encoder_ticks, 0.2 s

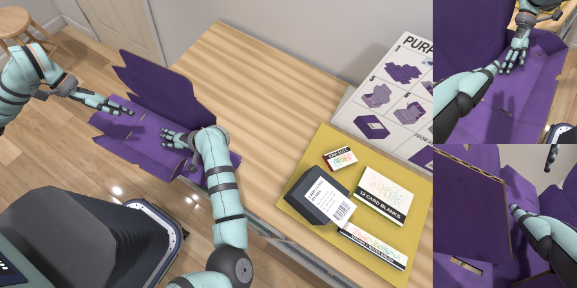R joints 50 35 -49 82 109 -75 -25, 465 -66 783, -15 6 -99, 8 100 5, 27, tips 47 87 62, 22 121 81, 4 134 80. L joints 26 34 -12 122 107 -117 72, 375 128 905, -48 -34 -81, -82 49 28, 24, tips 46 -87 63, 23 -120 81, 1 -128 87. Torso joints 237. Base. Camera 328 -293 1440, 32 20 -93, 56 -83 1
2614,2451,1489,2982,3293,1191,1766,27,47,87,62,22,121,81,4,134,80,2347,2438,1913,3440,3263,717,2868,24,46,-87,63,23,-120,81,1,-128,87,237,0,0,2048

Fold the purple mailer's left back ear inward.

2624,2444,1475,2968,3290,1178,1777,12,47,88,62,22,120,83,2,121,94,2275,2409,2023,3385,3268,739,2649,24,46,-87,63,23,-120,81,3,-129,85,237,0,0,2048
